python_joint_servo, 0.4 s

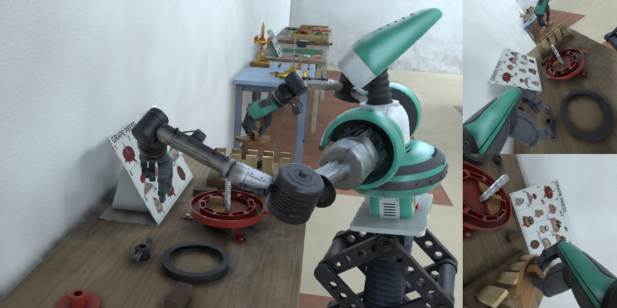R joints 105 57 -81 133 60 -81 30, 468 -133 220, 27 -34 -90, 79 62 1, 11, tips 15 32 124, 24 58 125, 6 58 125, -10 42 56, -22 42 51. L joints 61 80 -33 83 114 -91 -60, 468 442 213, 0 0 -100, -44 90 0, 33, tips 16 -23 124, 23 -71 125, 7 -70 126, -10 -41 66, -21 -39 60. Torso joints 215. Base. Camera -142 1408 697, 39 -86 -32, -91 -42 4
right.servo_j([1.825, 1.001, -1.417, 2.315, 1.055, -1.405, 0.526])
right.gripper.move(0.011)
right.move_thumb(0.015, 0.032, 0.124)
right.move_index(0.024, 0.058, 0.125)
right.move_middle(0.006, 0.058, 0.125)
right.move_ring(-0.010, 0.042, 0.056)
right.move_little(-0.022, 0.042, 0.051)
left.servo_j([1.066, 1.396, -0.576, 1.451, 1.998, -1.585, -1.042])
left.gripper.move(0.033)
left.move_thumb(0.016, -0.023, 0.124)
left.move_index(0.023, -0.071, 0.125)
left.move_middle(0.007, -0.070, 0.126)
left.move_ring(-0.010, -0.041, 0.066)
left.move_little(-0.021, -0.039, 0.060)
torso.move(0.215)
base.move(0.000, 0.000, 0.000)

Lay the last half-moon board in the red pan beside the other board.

right.servo_j([1.856, 0.892, -1.353, 2.352, 1.272, -1.236, 0.254])
right.gripper.move(0.000)
right.move_thumb(0.017, 0.048, 0.119)
right.move_index(0.022, 0.050, 0.122)
right.move_middle(0.006, 0.051, 0.122)
right.move_little(-0.022, 0.042, 0.050)
left.servo_j([1.069, 1.396, -0.574, 1.451, 1.998, -1.588, -1.041])
left.move_thumb(0.015, -0.022, 0.124)
torso.move(0.214)
